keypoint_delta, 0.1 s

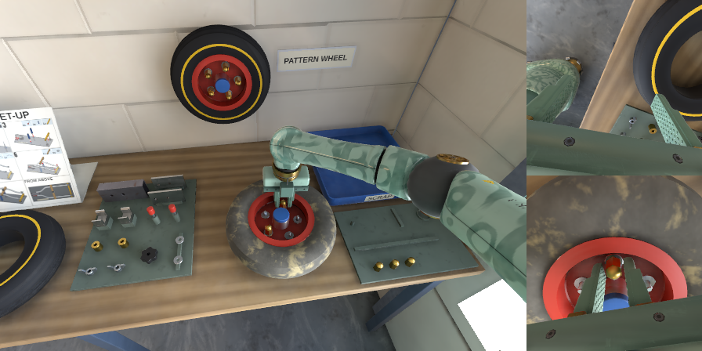R 56 571 430, 0 100 0, 100 0 2, 24. L -590 473 119, 0 100 -1, -32 1 95, 96. Base. Head -9 47. Camera 674, 0 73 68, 100 0 0

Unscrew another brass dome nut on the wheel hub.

R500500498505501524495501481 L500500500 B500500500 E499500
